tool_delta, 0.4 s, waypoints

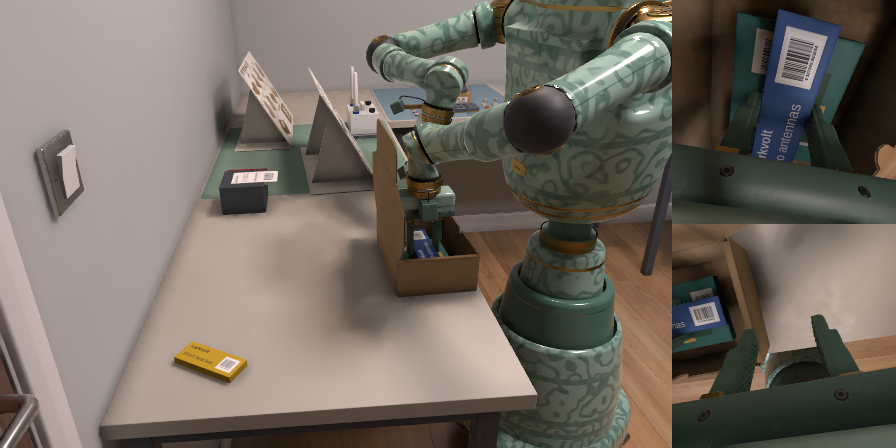R 169 434 1148, -24 97 -2, -11 0 99, 50. L 156 530 987, 1 100 0, 100 -1 10, 41. Base. Camera 1370, -2 43 90, 100 4 0

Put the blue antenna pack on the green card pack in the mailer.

R500500500 L500500504500500499498 B500500500
